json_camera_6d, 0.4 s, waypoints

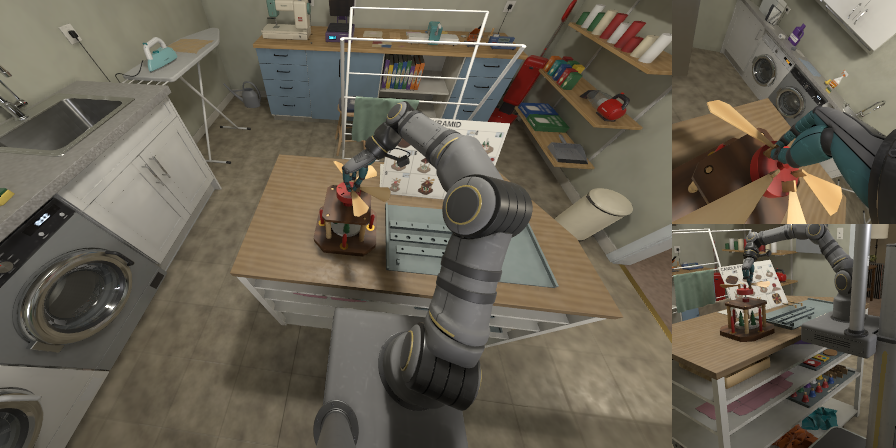R 47 -104 650, -6 67 74, -98 9 -17, 0, tips 12 34 104, 14 46 105, 6 38 53. Base. Camera 709, 0 -58 -81
{"arm": {"position": [0.047, -0.104, 0.650], "rotation": [0.182, 0.738, -0.650, -0.981, 0.093, -0.169], "gripper": 0.000, "thumb": [0.012, 0.034, 0.104], "index": [0.014, 0.046, 0.105], "middle": [0.006, 0.038, 0.053]}, "base": [0.000, 0.000, 0.000]}

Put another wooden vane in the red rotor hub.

{"arm": {"position": [0.047, -0.100, 0.655], "rotation": [0.182, 0.738, -0.650, -0.981, 0.093, -0.169], "gripper": 0.000, "thumb": [0.013, 0.042, 0.101], "index": [0.015, 0.038, 0.102], "middle": [0.006, 0.038, 0.053]}, "base": [0.000, -0.001, 0.000]}
